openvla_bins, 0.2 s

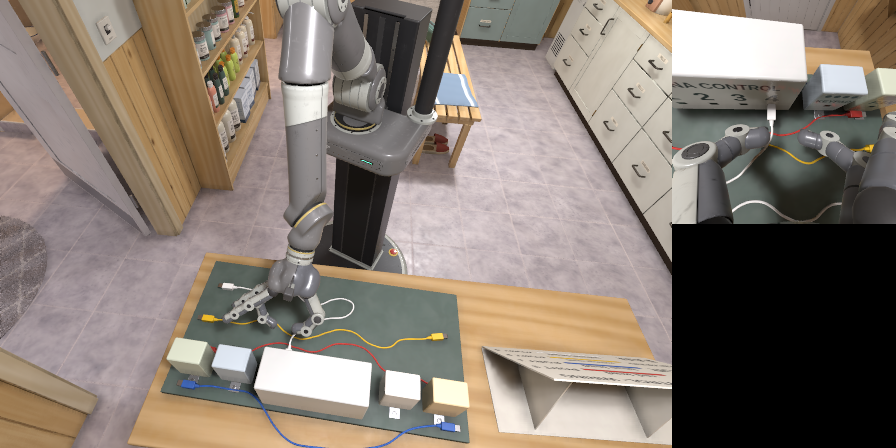R -121 241 799, -23 94 26, -97 -24 2, 33, tips 0 -29 158, 30 124 157, 0 27 160, -30 125 156. Base. Camera 886, 4 -63 -78

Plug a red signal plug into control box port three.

95 115 114 129 129 123 56 128 128 128 128 128 128 128 128 128 128 128 128 128 128 128
